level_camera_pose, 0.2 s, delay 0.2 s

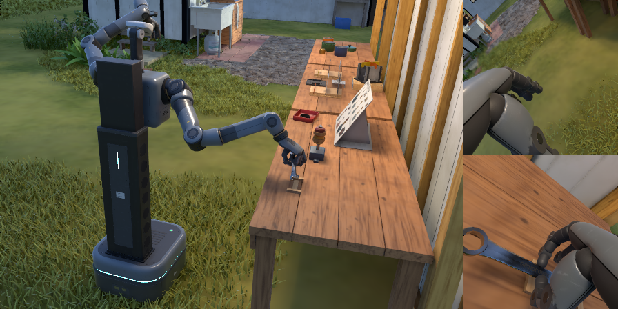R 296 813 1721, 1 100 -1, 92 -1 -38, 2, tips 17 34 108, 25 60 108, 6 45 63, -14 43 56. L -444 466 2688, 0 100 0, -31 0 -95, 96, tips 17 13 122, 29 -106 123, 6 -107 125, -18 -107 121. Base. Camera 1719, 2 41 91, 100 -4 0
R574703680501600499592499462002t500500500i500500500m500500500r500500500 L389616922500600500469500405096t500500500i500500500m500500500r500500500 B500500500

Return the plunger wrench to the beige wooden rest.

R574705664501600498592498462000t502509495i499495498
